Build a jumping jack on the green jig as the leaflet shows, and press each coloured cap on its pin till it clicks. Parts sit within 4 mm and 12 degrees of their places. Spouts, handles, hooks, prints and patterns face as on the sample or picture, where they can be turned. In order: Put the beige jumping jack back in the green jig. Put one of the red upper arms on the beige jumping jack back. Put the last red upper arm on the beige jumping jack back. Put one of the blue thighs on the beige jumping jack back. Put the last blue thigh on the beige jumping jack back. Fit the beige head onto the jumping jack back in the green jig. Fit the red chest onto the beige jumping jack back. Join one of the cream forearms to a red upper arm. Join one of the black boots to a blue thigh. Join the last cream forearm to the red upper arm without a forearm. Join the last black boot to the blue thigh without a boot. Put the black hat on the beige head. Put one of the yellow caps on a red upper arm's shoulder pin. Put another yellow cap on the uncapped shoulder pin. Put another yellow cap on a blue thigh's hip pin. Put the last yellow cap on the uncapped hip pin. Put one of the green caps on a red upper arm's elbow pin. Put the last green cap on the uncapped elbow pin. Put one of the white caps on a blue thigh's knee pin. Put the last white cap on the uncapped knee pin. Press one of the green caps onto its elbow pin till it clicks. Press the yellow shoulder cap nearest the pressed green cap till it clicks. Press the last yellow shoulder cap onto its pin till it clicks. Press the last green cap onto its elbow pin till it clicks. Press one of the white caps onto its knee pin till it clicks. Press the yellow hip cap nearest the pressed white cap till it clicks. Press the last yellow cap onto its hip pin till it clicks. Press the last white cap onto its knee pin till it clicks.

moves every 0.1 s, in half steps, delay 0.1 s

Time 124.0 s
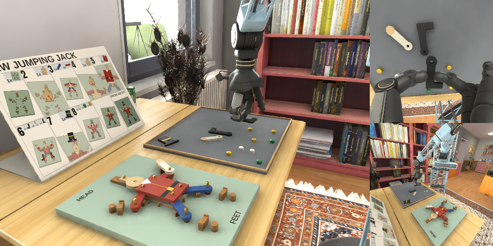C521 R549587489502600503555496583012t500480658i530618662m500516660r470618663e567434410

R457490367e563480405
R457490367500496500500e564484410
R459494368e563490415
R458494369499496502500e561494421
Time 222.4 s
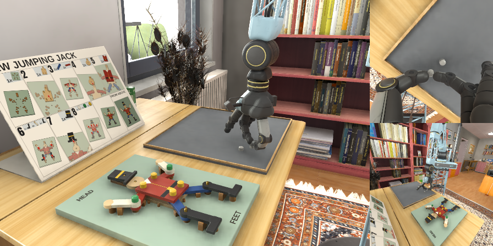C521 R551594458499600503470497595008t500483658i530618663m500513660r470618663e573416446

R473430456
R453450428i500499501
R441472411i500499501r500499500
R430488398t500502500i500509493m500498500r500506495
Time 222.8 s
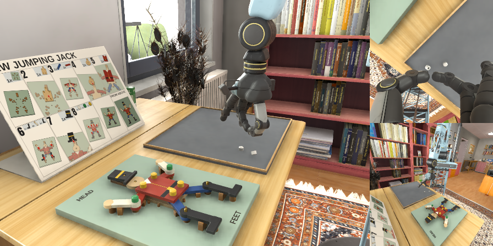C521 R545582448499600503471497596004t500484657i530616664m500511659r470619662e583406433

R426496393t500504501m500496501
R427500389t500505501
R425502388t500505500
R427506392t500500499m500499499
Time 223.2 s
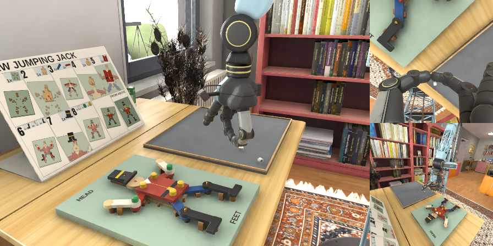C521 R530580426500600503471497596000t500487658i530624658m500508661r470624658e585411413

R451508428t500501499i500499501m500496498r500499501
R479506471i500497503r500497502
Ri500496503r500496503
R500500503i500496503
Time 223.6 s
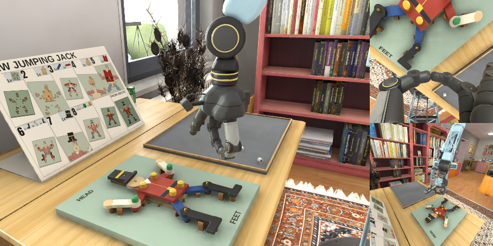C521 R521581414500600504471496595000t500487658i530622659m500507660r470621660e584417401

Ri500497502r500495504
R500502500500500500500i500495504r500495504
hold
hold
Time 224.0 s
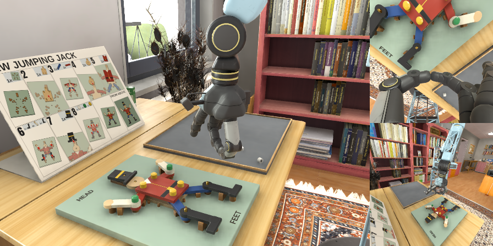C521 R521581414499600504470496595000t500487658i530617663m500507660r470616664e584417402

R511504523m500498499
R523504551t500498499i500503498m500502499r500502498
R537504586t500494500i500507494m500508500r500507495
R548504608t500492500i500509493m500511500r500509493
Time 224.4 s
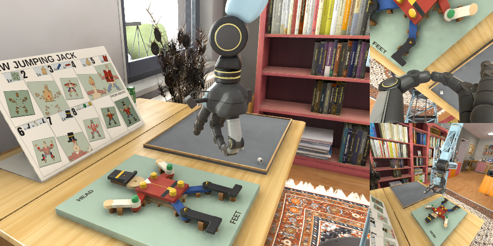C521 R524581420499600504470496595000t500486658i530617663m500508660r470616664e584415405

R555506623
R556508625
R553516619
R548524608r500501499
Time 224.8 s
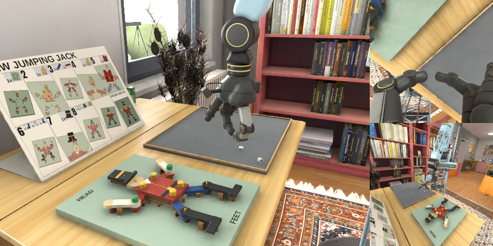C521 R535582445499600503470497595016t500480658i530624657m500518660r470624658e582410422

R542538593
R533550575
R520556544
R507550517
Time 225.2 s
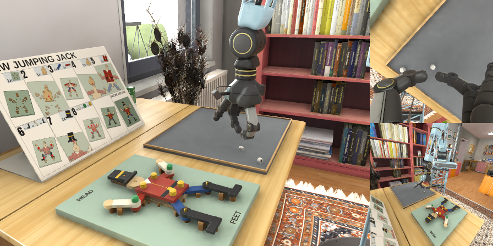C521 R544590462499600503470497595017t500479658i530624657m500519660r470623658e576412441

R502532504
hold
R500502500
hold
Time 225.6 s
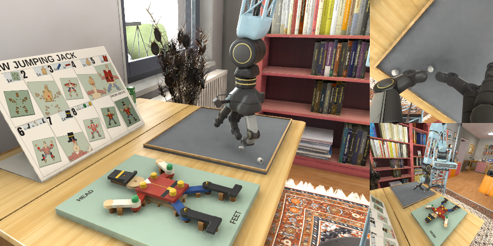C521 R544595463500600503470497595017t500479658i530624657m500519660r470623658e572417445

hold
hold
R502514501
R500528500
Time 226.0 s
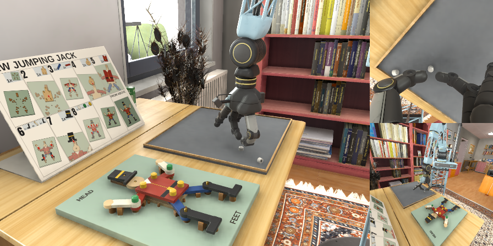C521 R544595463499600503470497595017t500479658i530624657m500519660r470623658e572417445

R499534502
R499528502
R503516500
hold
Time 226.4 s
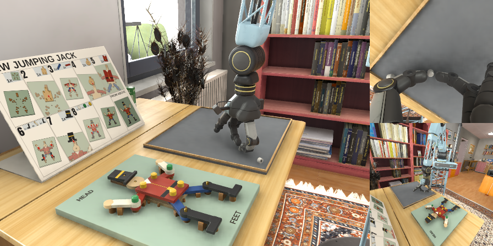C521 R544601463500600503470497595017t500479658i530624657m500519660r470623658e569421447

R500502500
hold
Rt500502500m500498500
Rt500505500m500495500
Rt500505500m500495500
Rt500505500m500495500
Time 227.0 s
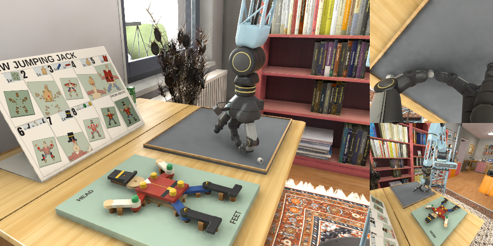C521 R544601463499600503470497595013t500481658i530624657m500517660r470623658e568421447

Rt500504500m500495500
Rt500500499m500498499r500501499
Ri500496503m500497498r500499501
Ri500495504r500498502
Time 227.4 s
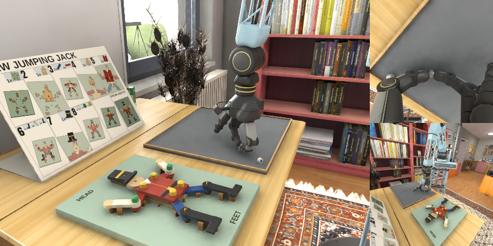C521 R544601463499600503470497595008t500483658i530624657m500514661r470623659e569421447

R500502500i500494505r500497502
R500492500i500495504m500498499r500497502
R500480500
R500464500i500497502m500499499r500496503
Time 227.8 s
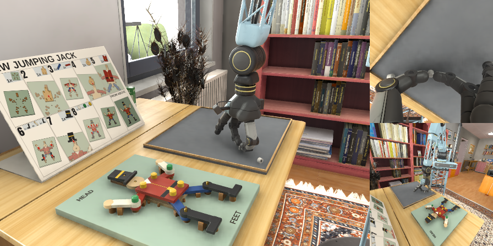C521 R544600463499600503470497595008t500482658i530617663m500514660r470619662e569421447

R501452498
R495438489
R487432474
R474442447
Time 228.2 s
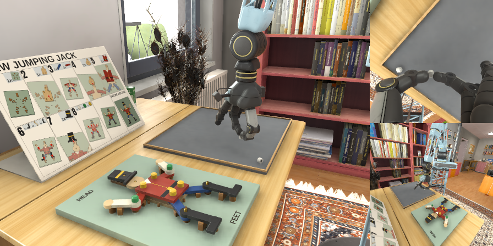C521 R543589462499600503471497595008t500482658i530615664m500514660r470616664e575413443

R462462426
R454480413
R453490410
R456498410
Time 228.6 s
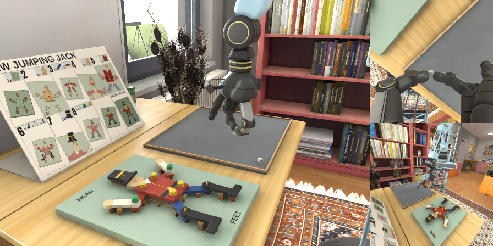C521 R535581447499600503471497596008t500482658i530615664m500514660r470616664e582409428

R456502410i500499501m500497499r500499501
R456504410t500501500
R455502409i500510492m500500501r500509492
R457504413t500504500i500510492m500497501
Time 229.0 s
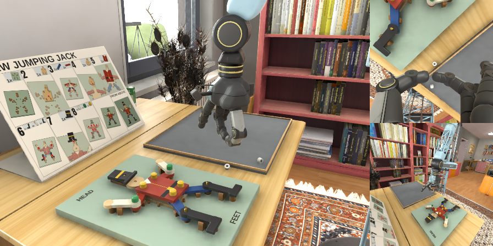C521 R526580428500600504471497596005t500483657i530615665m500511659r470615665e583413413

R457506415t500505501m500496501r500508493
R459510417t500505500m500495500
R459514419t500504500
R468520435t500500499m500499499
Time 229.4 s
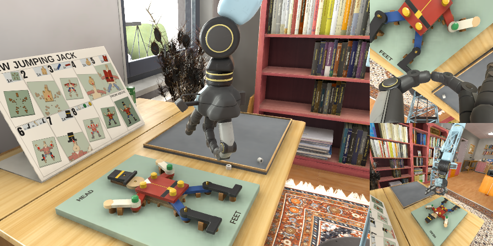C521 R518581411500600504471496596000t500487658i530624657m500508660r470624657e583419401

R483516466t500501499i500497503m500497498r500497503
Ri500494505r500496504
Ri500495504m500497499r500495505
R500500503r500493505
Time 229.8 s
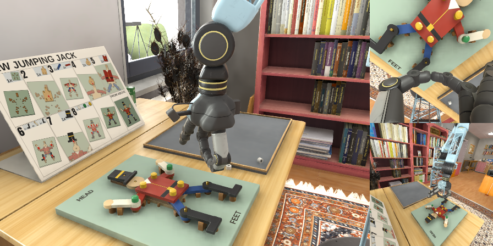C521 R514584405500600504471496595000t500487658i530620661m500508660r470622659e583423395

Ri500496503r500496503
R505504511500492500500t500500499i500497502m500499499r500499501
R514506529498478499500t500497500i500501499m500504500r500504497
R523510553498462499500t500493501i500507495m500510500r500506495
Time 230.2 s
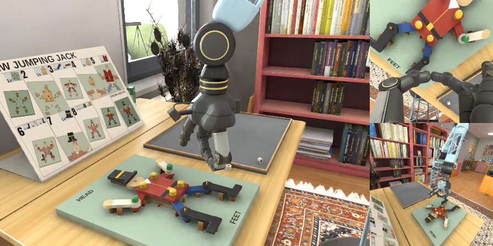C521 R515584406499600504467496594000t500487658i530616664m500508660r470619662e582423396

R531512574498450499500t500492501i500508493m500511500r500505495
R536518580498444499500t500494500r500505496
R536520577497446498500r500505496
R533526570498450496500r500505496
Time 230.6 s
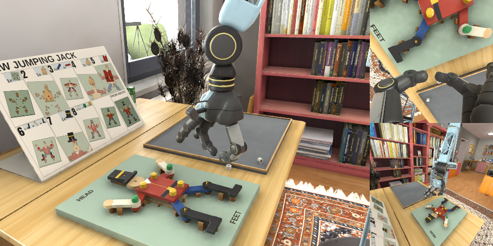C521 R521586420499600502436498577016t500480658i530624657m500518660r470622660e579418410

R530526565498452499500t500499500i500501500r500502498
R525526557498458499500
R522522548498466499500
R514516532498478499500
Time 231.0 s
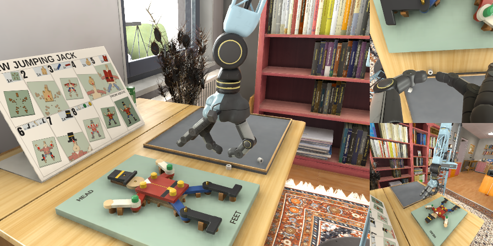C521 R527591433500600501415500552017t500479658i530626656m500519660r470625657e574418426

R507508515
hold
hold
R500508500511504495500
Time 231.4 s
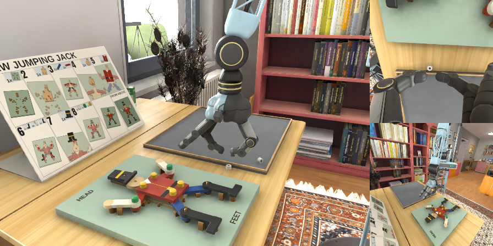C521 R529592435500600500411500546017t500479658i530625657m500519660r470625657e572418432

R501514498522506493500e512512410
R503516492527508493500e514520394
R502516497527508493500e514524397
R502516501530508492500e517534394
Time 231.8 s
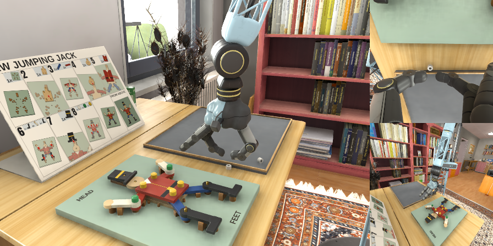C521 R529594435505599513413497550017t500479658i530625657m500519660r470625657e573422419

R504522498539510491500e516550384
R503524495544512490500e516560384
R501516496533508492500
R500508500
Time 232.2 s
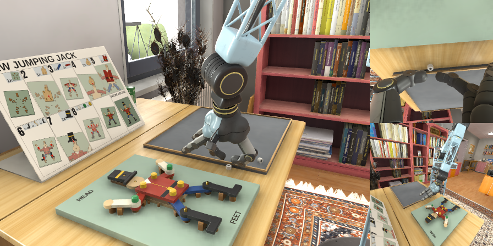C521 R530598436513592537417490555017t500479658i530625657m500519660r470625657e574433398

R500502503504500501500
hold
hold
hold
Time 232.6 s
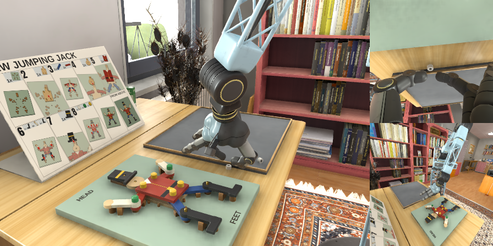C521 R530598436514591540417488555017t500479658i530625657m500519660r470625657e575436393

hold
R500512500
R500522500
R499524502
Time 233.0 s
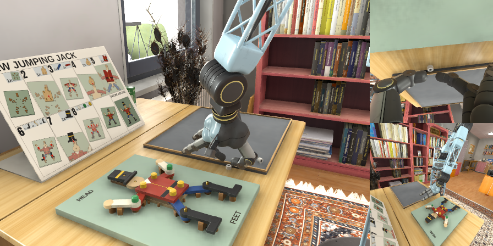C521 R530599436514591540417488555017t500479658i530625657m500519660r470625657e574437392

R499520502
hold
R500506500
hold
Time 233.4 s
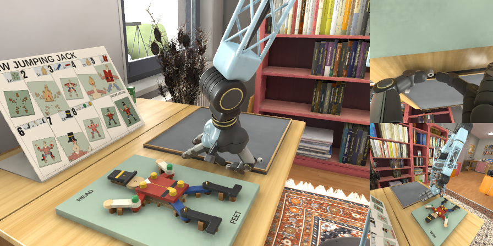C521 R530602436514591540417488555017t500479658i530625657m500519660r470625657e573440392

R500502500
Rt500502500m500498500
Rt500505500m500495500
Rt500505500
Rt500504500m500495500
Rt500504500m500495500
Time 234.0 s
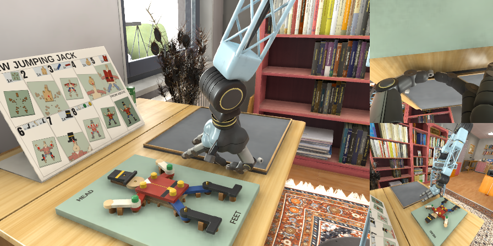C521 R530602436514591540417488555010t500482658i530625657m500516660r470625657e573440392

Rm500495500
Rt500500499i500499501m500498499r500499501
Ri500497502m500498498r500495504
Ri500496503r500494505
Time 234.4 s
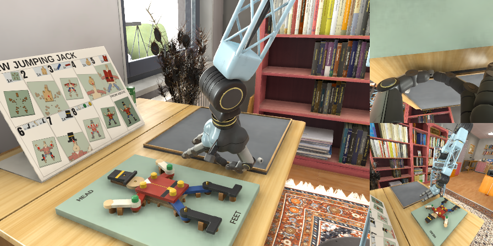C521 R530602436514591540417488555007t500484659i530625657m500514661r470625657e573440392

Ri500496503r500494505
Ri500494505r500495504
R500498500
R500492500t500502499i500495504m500498499r500497502
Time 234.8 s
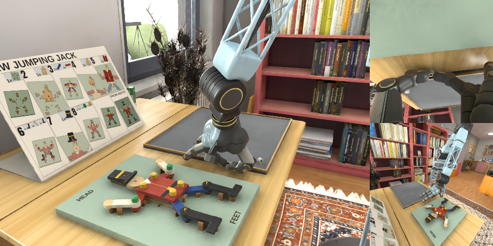C521 R530602436514591540417488555007t500483658i530619661m500513660r470618662e573440392

R500488500
R500490500
hold
hold
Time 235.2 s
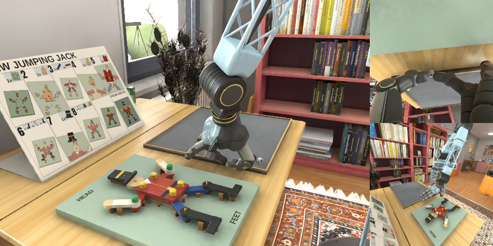C521 R530600436514591540417488555007t500483658i530615665m500513660r470615665e574438392

hold
R500494500
R500486503
R503480507493498503500
R504482512485496507500
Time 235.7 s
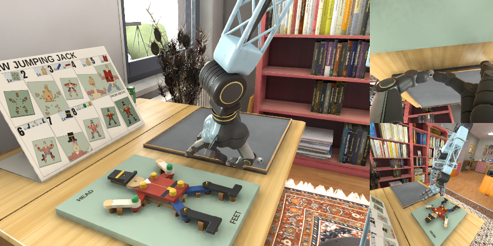C521 R530599436514591540417488555007t500483658i530615665m500513660r470615665e574437392

R503488520477496511500
R504496522472494515500e499436590
R504498525471494516500
R505500523474494513500
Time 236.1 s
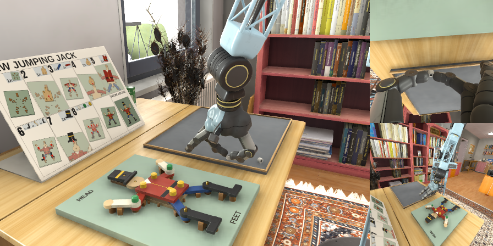C521 R530596439506596528416490553007t500483658i530615665m500513660r470615665e574427405

R506500519476496513500
R503502517479496512500
R503502517479496512500
R503502517480496510500
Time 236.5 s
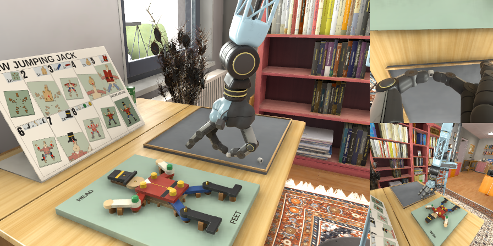C521 R531596443496599512415490552007t500483658i530615665m500513660r470615665e572420425

R504502518480496510500
R504502515481496509500
R502502514483496510500
R502502514483496510500
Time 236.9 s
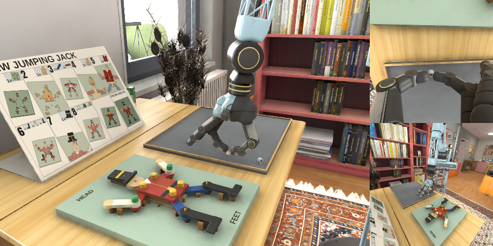C521 R532596445489599499414491550007t500483658i530615665m500513660r470615665e571418447

R505502513482496512500
R504502515482496512500
R504504515481496509500
R502504514481496509500
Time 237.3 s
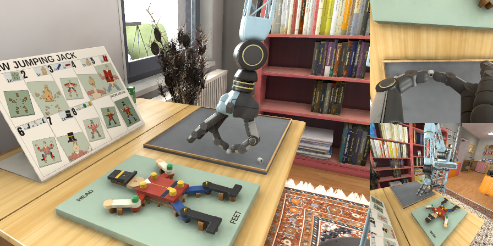C521 R532595448481597487413489549007t500483658i530615665m500513660r470615665e573419469

R502504514483496510500
R504502515482496512500
R504504515482496512500
R503504517482496512500
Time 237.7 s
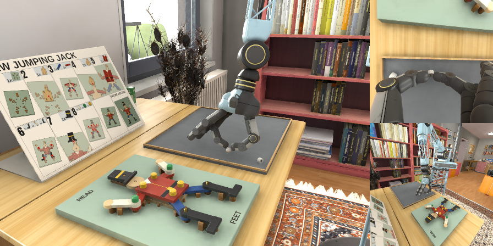C521 R532595450475594476413489547007t500483658i530615665m500513660r470615665e577423493

R504504515482496512500
R504504515481496513500
R504504515481496513500
R504504518480496515500
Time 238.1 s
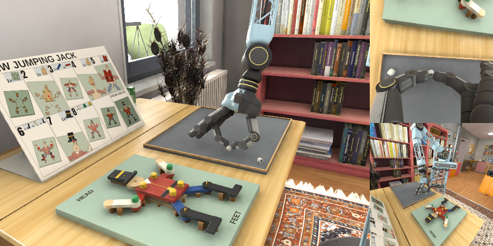C521 R533595453468588465412487546007t500483658i530615665m500513660r470615665e585432516

R506506516480496515500
R504506518478496514500
R503506517478496514500
R503508517480496515500
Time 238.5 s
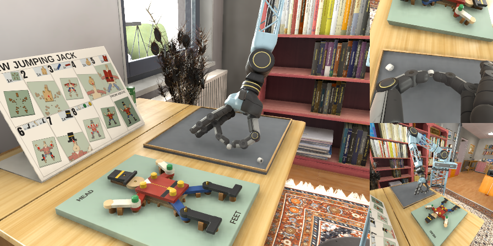C521 R533595456461579452412484545007t500483658i530615665m500513660r470615665e599448541

R504510518480496515500
R506512516480498515500
R504514512486498510500
R501516506494500505500
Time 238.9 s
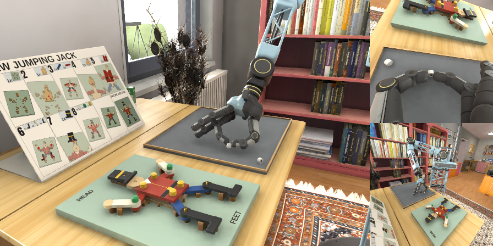C521 R534596459455567441413481545007t500483658i530615665m500513660r470615665e619471561

R497518498498500503500
R500518497
R502514501
R500510500
